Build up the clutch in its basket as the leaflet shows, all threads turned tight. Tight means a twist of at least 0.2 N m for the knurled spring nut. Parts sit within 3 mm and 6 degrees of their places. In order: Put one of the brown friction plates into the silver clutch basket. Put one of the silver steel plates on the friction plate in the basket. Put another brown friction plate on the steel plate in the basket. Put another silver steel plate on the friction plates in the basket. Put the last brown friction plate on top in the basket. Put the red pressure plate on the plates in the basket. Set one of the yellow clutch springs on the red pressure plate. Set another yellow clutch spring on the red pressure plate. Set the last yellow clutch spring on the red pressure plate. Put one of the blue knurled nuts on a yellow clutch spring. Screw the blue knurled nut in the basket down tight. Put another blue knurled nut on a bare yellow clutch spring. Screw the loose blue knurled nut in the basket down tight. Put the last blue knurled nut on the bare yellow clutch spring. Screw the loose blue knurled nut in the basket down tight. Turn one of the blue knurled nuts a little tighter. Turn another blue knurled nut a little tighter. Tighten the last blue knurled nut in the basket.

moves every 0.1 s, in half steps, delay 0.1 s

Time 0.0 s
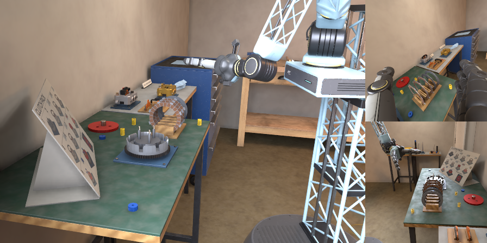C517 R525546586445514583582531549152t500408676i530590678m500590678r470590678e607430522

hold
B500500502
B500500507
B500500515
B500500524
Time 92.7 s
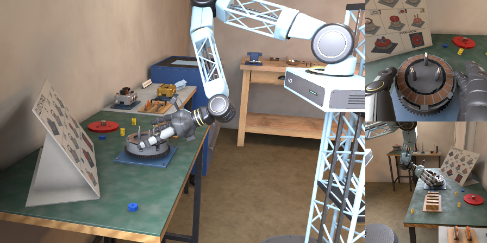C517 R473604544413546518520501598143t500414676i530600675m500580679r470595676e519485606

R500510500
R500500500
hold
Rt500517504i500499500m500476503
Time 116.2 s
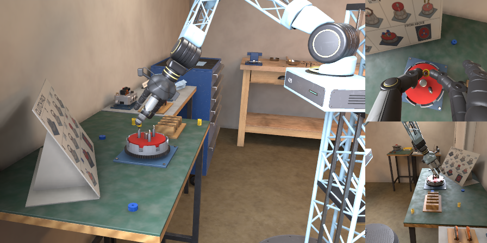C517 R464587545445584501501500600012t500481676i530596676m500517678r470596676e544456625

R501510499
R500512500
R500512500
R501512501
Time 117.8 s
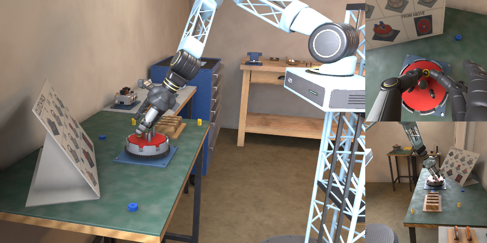C517 R464597545445584501501500600012t500481676i530596676m500517678r470596676e539465626

R500506500
hold
hold
Rt500505498i500499500m500492497r500499500
Rt500501500i500499500m500498500r500499500
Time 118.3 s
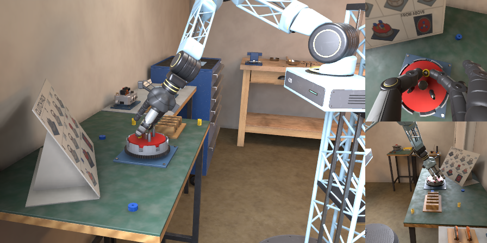C517 R464597545445584501501500600013t500481676i530595676m500517678r470595676e539465626

Rt500499500i500501500m500501500r500501500
Ri500501500r500501500
Rt500499500m500501500
Rt500499500
Rt500496500m500503500
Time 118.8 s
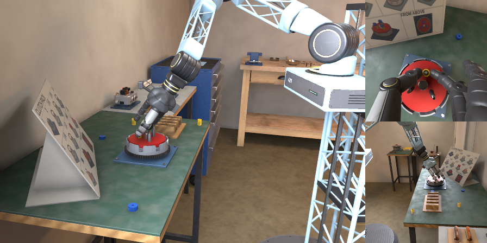C517 R464597545445584501501500600017t500479676i530596676m500519679r470596676e539465626

Rt500492499i500512494m500508499r500512494
Rt500491500i500517490m500509500r500517490
Ri500518489m500507500r500516490
Ri500515489r500515489
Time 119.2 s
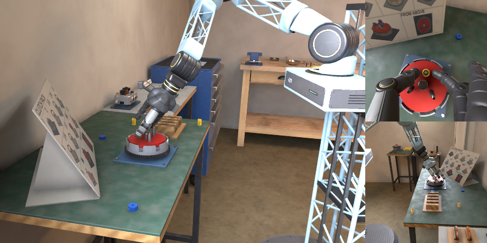C517 R464597545445584501501500600033t500471676i530611667m500527678r470611668e539465626

Ri500512491r500513490
R500490500i500508493
R500458500i500505496r500505496
R499426507500504500500e536434492
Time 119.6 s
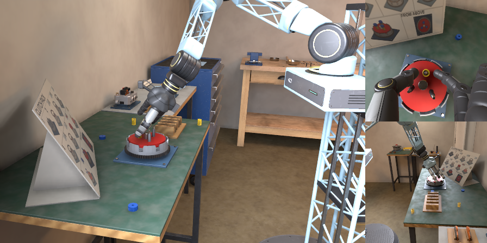C517 R464594545445584501501500600035t500470676i530622660m500528678r470623658e540462626

R496406531500512500500i500504496r500502499e554420497
R491416561499518499500i500502498e563424508
R486448594499520499500e559448521
R483486616501520499500i500503497e549480538
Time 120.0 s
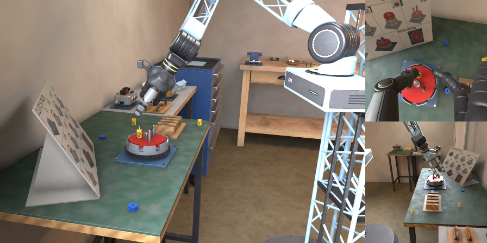C517 R463578557446584506512501599035t500470676i530622659m500528678r470624658e552448627

R483514624501518499500e536506543
R483528624503516500500r500502498e529518545
R483538621501514501500e524526545
R484544620501514501500e520532547
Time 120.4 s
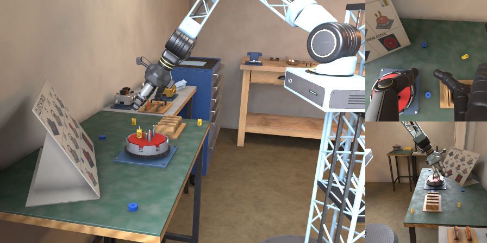C517 R459583582447584513524500597035t500470676i530622659m500528678r470623659e559451636

R483546619501512501500e518538546
R486548618501512501500r500503497e518538543
R485550613501510501500e517542542
R486548608500510500500e515544540
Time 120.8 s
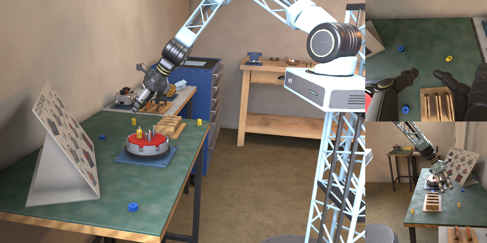C517 R455593607448584518531499595035t500470676i530622659m500528678r470623659e562458645

R489544597500508500500e513540536
R489536581500506500500e512534529
R492530563501504501500e508528521
R494522546500504503500
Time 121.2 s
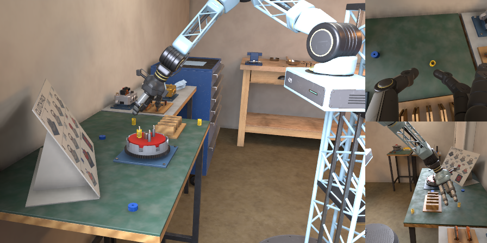C517 R453601624449584520536500593035t500470676i530622659m500528678r470622659e565466652

R497510524
hold
hold
hold
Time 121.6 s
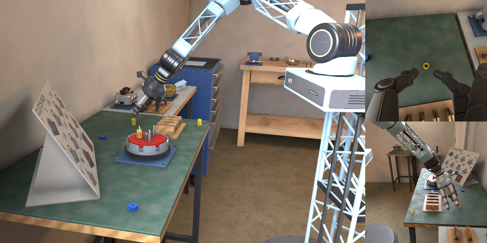C517 R453602628449583520537500593035t500470676i530622659m500528678r470622659e566467653

R500500500
R499504501
R490518505
R485534508
R481540510
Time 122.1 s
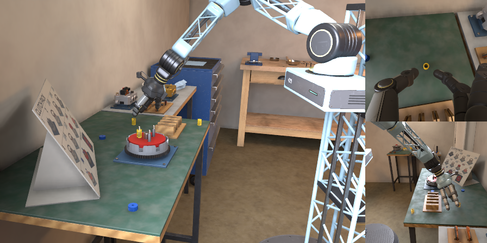C517 R452605628449583520537500593035t500470676i530622659m500528678r470622659e564470653

R478536510
R482530508
R486522506
R493512502
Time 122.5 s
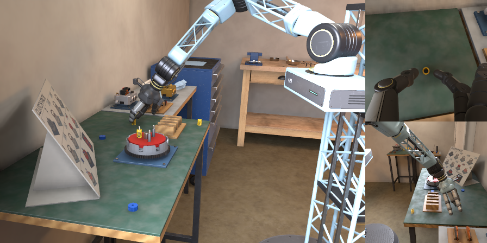C517 R448612630449584520537500593035t500470676i530622659m500528678r470622659e560476653

R499502499500500500500
hold
R500498500
Rt500503500i500502498m500497500r500502498
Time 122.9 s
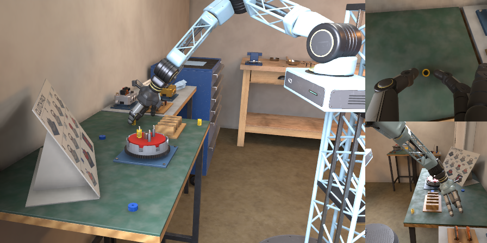C517 R447613630449584520537500593035t500470676i530622659m500528678r470622659e560477653

Rt500505500m500494500
Rt500505500
Rt500505500m500494500
Rt500505500m500494500
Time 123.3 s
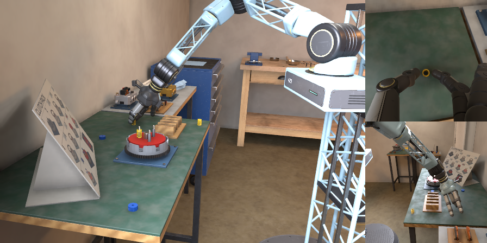C517 R447613630449584520537500593025t500474676i530621660m500523678r470621660e560477653

Rt500505500m500494500
Rt500505500m500494500
Rt500505500m500494500
Rt500502499m500496498
Rt500504498i500501499m500492496r500501499
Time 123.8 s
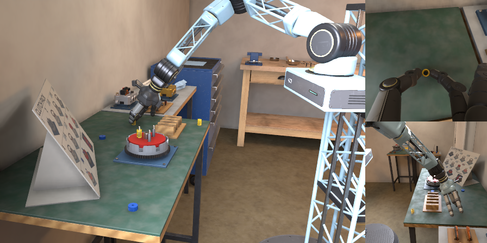C517 R447613630449584520537500593015t500479677i530621660m500518679r470621660e560476653

Rt500507496i500496503m500488494r500496503
Rt500508497i500493506r500493506
R500490500t500508497i500492506m500489496r500493506e504494501
R501462499501498499500i500495504r500495504e511466494
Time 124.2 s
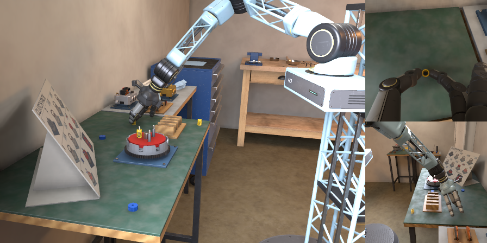C517 R447613630449584520537500593014t500479676i530614666m500516678r470614666e560476653

R504430493501494499500i500496503r500495503e517438483
R509408478501488499500i500496503r500497502e522414472
R515402459501484496500i500497502r500498502e526404465
R522406439501480496500r500495503
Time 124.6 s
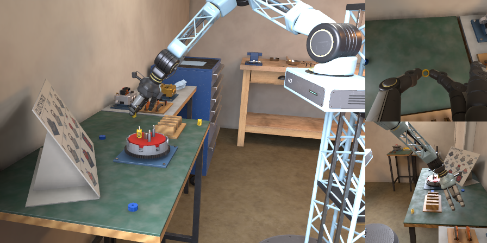C517 R448598627448584518531499595014t500479676i530609670m500516678r470609669e565461649

R528414423500480497500r500498501
R533426415499480499500
R534436407497480497500e523434465
R537446402497480497500e519444466
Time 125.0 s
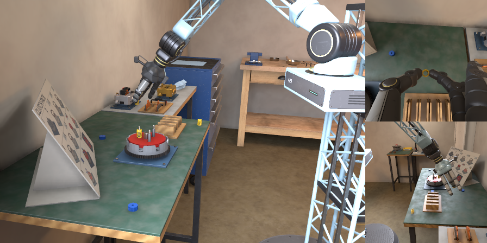C517 R454581611447584511517498598014t500479676i530606672m500516678r470602674e570445641

R537452399497480497500e518448465
R539458396497478497500e515454465
R539464393497478500500e512460468
R541472394497480500500e507468471
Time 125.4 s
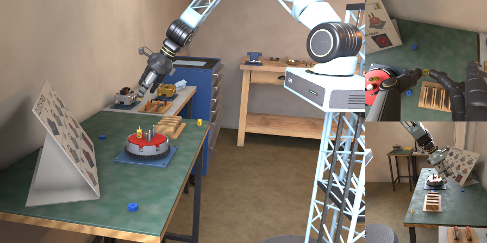C517 R462571590448585502503499600014t500479676i530606672m500516678r470602674e573435634

R541478391497478500500e501476474
R540486389497478500500e495486479
R539500393497476500500e484500488
R538520400497476500500e470522500
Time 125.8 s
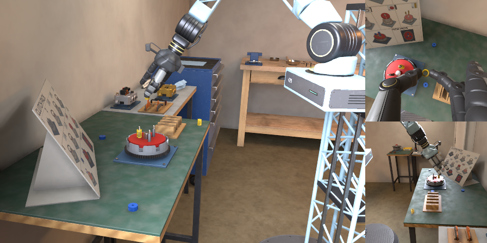C517 R470567567447585493488501599014t500479676i530606672m500516678r470602674e572432629

R532538413499476501500e460542515
R525556436500480503500
R513562461500484503500
R508558483499490501500
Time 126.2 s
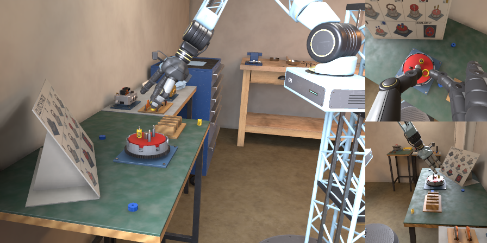C517 R476576551448584485473500596014t500479676i530606672m500516678r470602674e562443633

R503544494500494500500
R500524500
hold
hold
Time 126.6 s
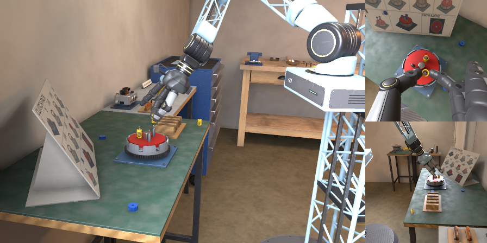C517 R477584550448584483469500595014t500479676i530606672m500516678r470602674e559449636

hold
hold
R500504500
R500508500
R500512500
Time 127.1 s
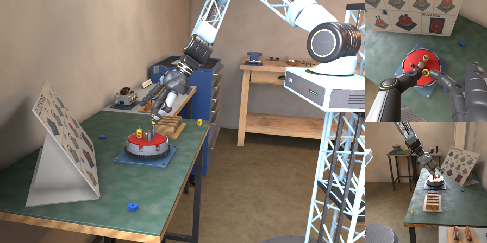C517 R477585550448584483469500595014t500479676i530606672m500516678r470602674e559450636

R500512500
R500512500e496520513
R500510500e496520513
R500512500e495516509
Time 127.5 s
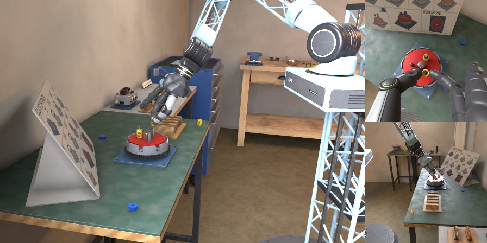C517 R477587550448584483469500595014t500479676i530606672m500516678r470602674e557453638

R500512500
R501512499
R500510500
R500512500
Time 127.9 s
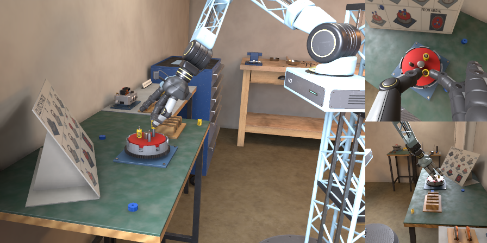C517 R477590550448584483469500595014t500479676i530606672m500516678r470602674e556456638

R500512500
R500512500
R501510501
R501512501
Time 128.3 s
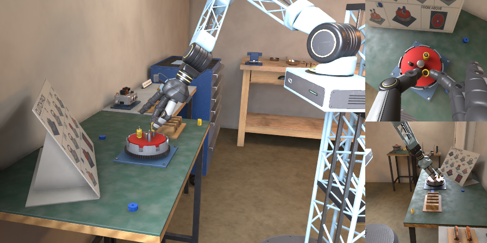C517 R477592550448584483469500595014t500479676i530606672m500516678r470602674e555459639

R500512500
R500512500
R500512500
R500512500
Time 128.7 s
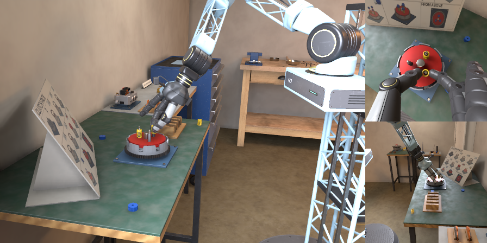C517 R477595550448584483469500595014t500479676i530606672m500516678r470602674e554461640

R500512500
R500510500
R501508499
hold
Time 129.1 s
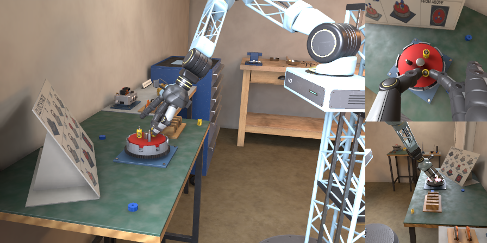C517 R477597550448584483469500595014t500479676i530606672m500516678r470602674e553464641

R500502500
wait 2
Rt500504498i500501499m500494498r500503498
Rt500501500i500501500m500499500r500501500
Rt500499500i500501500m500501500
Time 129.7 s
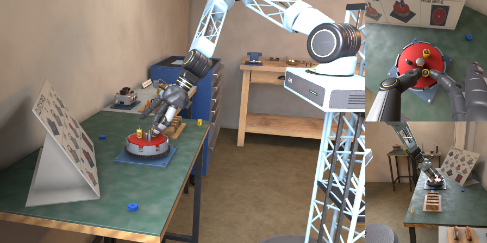C517 R477597550448584483469500595014t500479675i530604673m500516678r470601674e553464641

hold
Rt500499500m500501500
Rt500499500m500501500
Rt500495500i500504497m500506500r500503498
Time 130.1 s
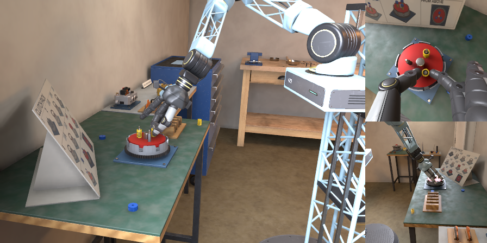C517 R477597550448584483469500595017t500478676i530605672m500518678r470602674e553464641

Rt500491500i500508495m500509500r500513491
Rt500493500i500514490m500509500r500517488
Ri500512491r500516488
Ri500507495r500510492
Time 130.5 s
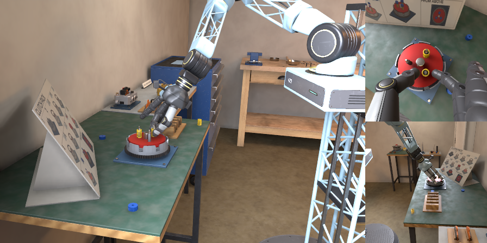C517 R477597550448584483469500595033t500471676i530613667m500527678r470616664e553464641

Ri500509492r500505495
R500484500i500508493r500504496
R500454500e522454490
R506424505499508499500r500503497
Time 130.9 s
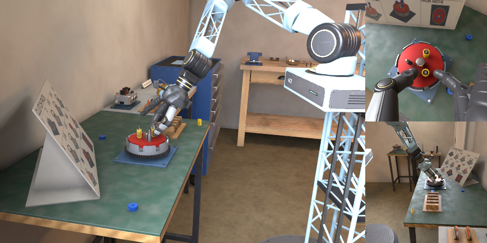C517 R477595550448584483469500595035t500470676i530623659m500528678r470620661e555460640

R514406518497520495500
R523412537497532492500i500501499r500503497
R537436560500540492500r500503497e567418482
R550466579501542493500r500503497
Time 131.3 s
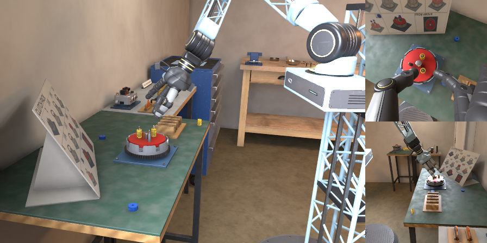C517 R480578556449585490485503599035t500470676i530624657m500528678r470618662e567440634

R556492593501540493500r500503497
R559510596503538494500r500503497
R561522597504536496500r500504496e544500531
R561532597504532496500e540514539
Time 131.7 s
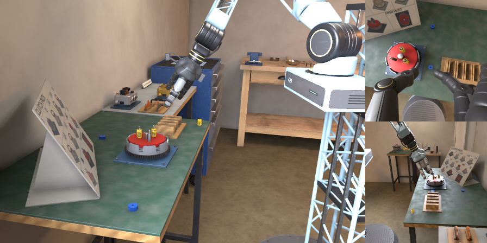C517 R492576575452588505514502599035t500470676i530625657m500528678r470616665e578436638

R561538597504530498500r500506495e539520543
R562540596504528498500e541524544
R561542594503526500500
R559544596503526500500r500505496
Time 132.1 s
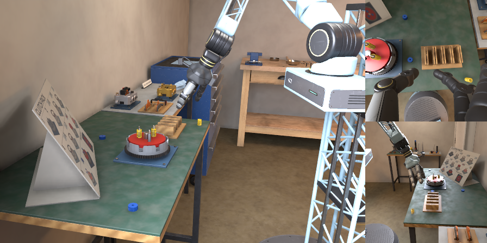C517 R505584595455588517534499594035t500470676i530625657m500528678r470618663e588441648

R559546596503524500500r500505496e548538551
R559546593504522501500r500505496e556544555
R559546593503520503500r500504496
R556544585500518503500
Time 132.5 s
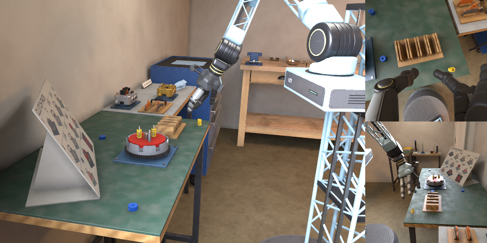C517 R517594615458587525549499587035t500470676i530625657m500528678r470622659e600450659

R547538574500516503500
R539534562500512500500
R531526549500510500500e542528524
R522518533e534522519
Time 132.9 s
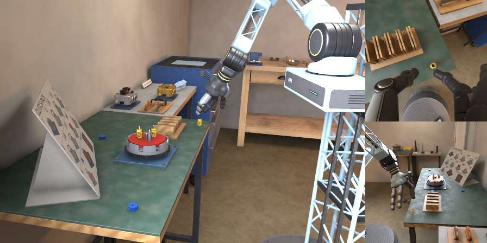C517 R526601630460587529557500582035t500470676i530625657m500528678r470624657e611456666

R512508516e518512510
R502502504500502500500e501502501
Re497500500
hold
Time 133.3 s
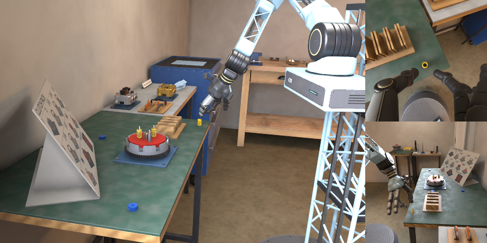C517 R528603633460587529559500581035t500470676i530625657m500528678r470624657e613457667

R496506502
R488520505
R481532510
R479536511501500501500
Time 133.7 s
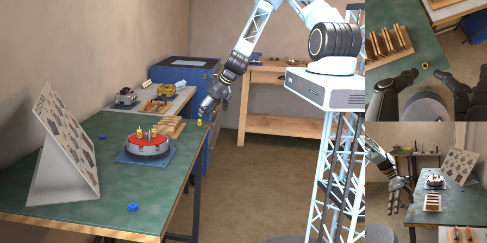C517 R527606634460587529560500580035t500470676i530625657m500528678r470624657e611461668

R481534510
R486528509
R490520505
hold
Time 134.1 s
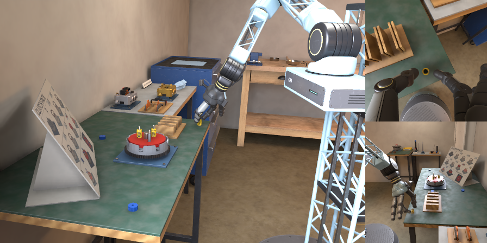C517 R523612636460586530560500580035t500470676i530625657m500528678r470624657e607468671

R500502500
hold
hold
Rt500503500m500497500
Rt500505500m500495500
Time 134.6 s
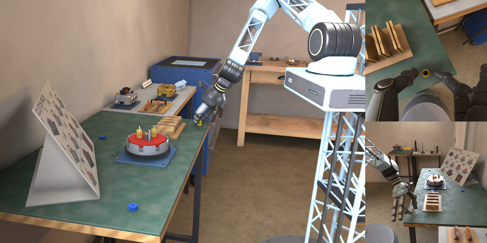C517 R523613636460586530560500580034t500470676i530625657m500528678r470624657e607468671

Rm500495500
Rt500505500m500495500
Rt500505500m500495500
Rt500505500m500495500
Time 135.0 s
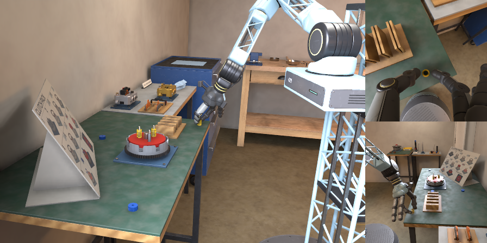C517 R523613636460586530560500580022t500476676i530625657m500522678r470624657e607468671

Rt500505500m500495500
Rt500505500m500495500
Rt500501500m500499500
Rt500502499i500498502m500495498r500498502
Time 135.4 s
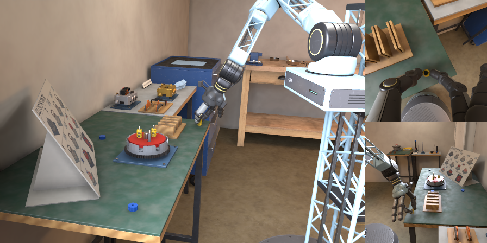C517 R523613636460586530560500580016t500480676i530625657m500519679r470624657e607468671

Rt500505498i500493506m500490496r500494505
Rt500507497i500493506m500488495r500493506
R499484499i500492506r500492506
R499454499t500507497i500492506m500489496r500492506e511448478
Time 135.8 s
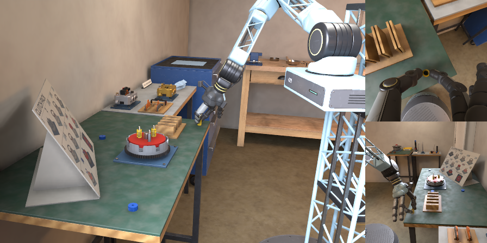C517 R523612636460586530560500580013t500480675i530618663m500517678r470618663e607467671

R492422491t500507498i500492506r500492506e512414460
R482400478i500492505r500492505e504392442
R468396461i500492505r500492505e486390429
R453402445i500492505r500492505e470402425
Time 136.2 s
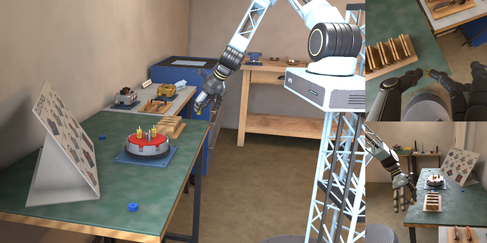C517 R519594632460586530560500580013t500481675i530607670m500517678r470608669e608447660

R444414431i500492505r500492505e456418426
R440424423i500492504r500492504e448434429
R440434414e442448435
R440442409i500496502r500495502e441462440
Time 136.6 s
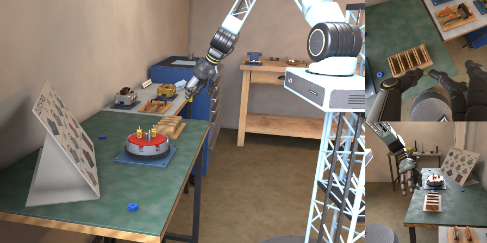C517 R508577616460586530560500580013t500481675i530598675m500517678r470598675e598433645

R439448406i500496501r500496502e439472443
R439454403e436480446
R440460399e432488450
R443466396e429496450
